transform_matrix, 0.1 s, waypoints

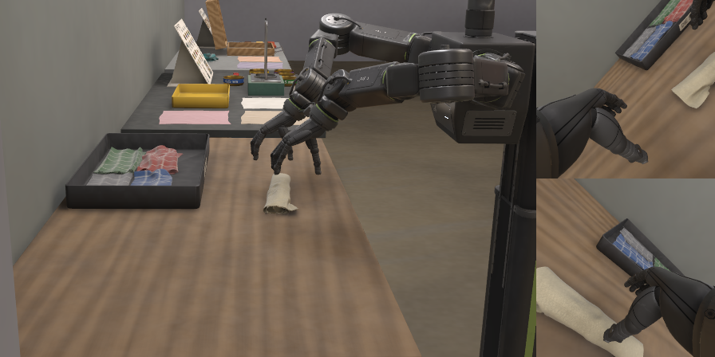R 521 -81 104, 0 0 -100, 100 -8 0, 74, tips 12 -4 104, 18 83 105, 4 82 106, -11 83 103, -23 83 88. L 477 191 144, -1 0 -100, -99 14 1, 75, tips 13 4 105, 18 -83 106, 3 -83 105, -11 -83 102, -23 -83 89. Base. Camera 594 1770 570, -3 -96 -27, -100 3 1
right matrix: 0.081 0.997 -0.005 0.521 0.997 -0.081 -0.001 -0.081 -0.001 -0.005 -1.000 0.104; gripper: 0.074; thumb: 0.012 -0.004 0.104; index: 0.018 0.083 0.105; middle: 0.004 0.082 0.106; ring: -0.011 0.083 0.103; little: -0.023 0.083 0.088
left matrix: -0.139 -0.990 -0.007 0.477 -0.990 0.139 0.001 0.191 0.000 0.008 -1.000 0.144; gripper: 0.075; thumb: 0.013 0.004 0.105; index: 0.018 -0.083 0.106; middle: 0.003 -0.083 0.105; ring: -0.011 -0.083 0.102; little: -0.023 -0.083 0.089
base: 0.000 0.000 0.000

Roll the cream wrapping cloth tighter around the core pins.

right matrix: 0.081 0.997 -0.007 0.522 0.997 -0.081 0.001 -0.082 0.000 -0.007 -1.000 0.104; thumb: 0.013 -0.004 0.104; middle: 0.004 0.083 0.106; ring: -0.011 0.083 0.102
left matrix: -0.139 -0.990 -0.009 0.478 -0.990 0.139 0.003 0.190 -0.001 0.009 -1.000 0.143; gripper: 0.074; little: -0.023 -0.083 0.088
base: -0.020 0.010 0.001
